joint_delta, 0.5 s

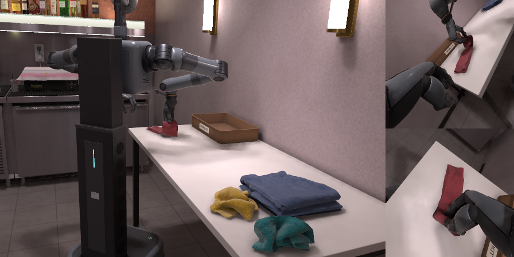R joints 58 61 -87 132 59 -72 49, 363 -109 890, -44 -35 -83, 65 52 -56, 2, tips 17 38 122, 24 56 124, 6 57 125, -13 51 121. L joints 15 81 -38 117 116 -40 -62, 453 228 904, 6 -19 -98, -28 94 -20, 28, tips 17 -25 124, 26 -69 125, 6 -69 124, -15 -69 121. Torso joints 726. Base. Camera -1388 -1015 1367, 89 38 -25, 40 -91 4

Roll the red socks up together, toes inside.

R487533503534463524510498t502511496i499493497m500495498r500500500 L500501500502499501501501t500500500i500500500m500500500r500500500 B500500500
